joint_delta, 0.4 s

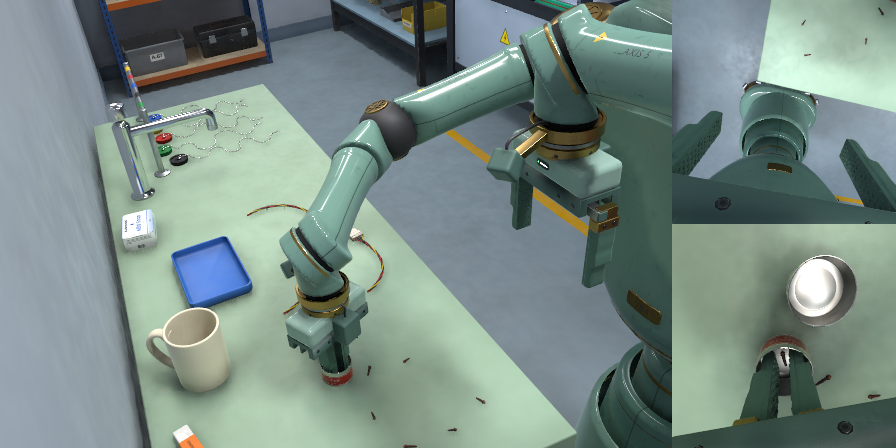R joints 81 24 -79 77 106 -106 149, 567 -133 816, 0 1 -100, -90 -45 0, 11. L joints 133 20 -96 119 148 -96 124, 347 34 1055, 0 0 -100, 0 -100 0, 110. Torso joints 261. Camera 732 483 1482, -25 -79 -55, -92 37 -11

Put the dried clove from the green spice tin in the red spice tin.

R512504499509515488511498
